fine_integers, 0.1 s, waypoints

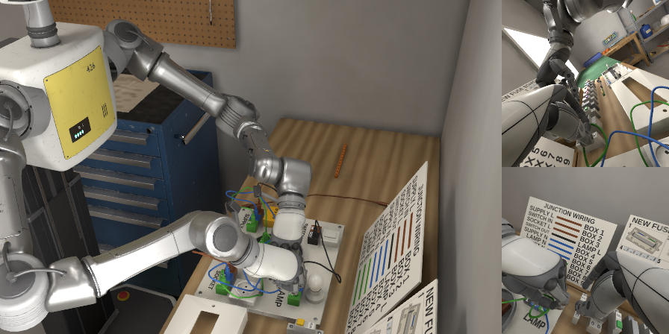R 700 -178 176, 0 35 -94, 99 11 4, 14, tips 15 29 134, 16 72 136, 7 47 80, -11 43 71. L 671 -126 132, 7 -33 -94, -20 92 -33, 0, tips 19 -46 123, 20 -58 124, 7 -49 67, -11 -47 60. Base. Camera 912 -895 966, -30 77 -56, 94 35 -3
70020,-17813,17554,-19140,-21464,-3878,1397,1505,2921,13406,1625,7154,13551,678,4722,7989,-1101,4324,7103,67056,-12623,13159,-3338,30419,-5229,0,1881,-4582,12287,1976,-5770,12382,664,-4857,6732,-1065,-4698,6013,0,0,0

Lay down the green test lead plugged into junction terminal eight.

70434,-23511,21723,-18703,-21687,-3698,1479,1514,2828,13384,1578,7216,13555,663,4722,8034,-1103,4324,7112,65400,-16593,7985,-3396,30416,-5285,41,2067,-6195,11489,2216,-4395,11573,660,-4829,6819,-1064,-4705,6015,-14,10,-8
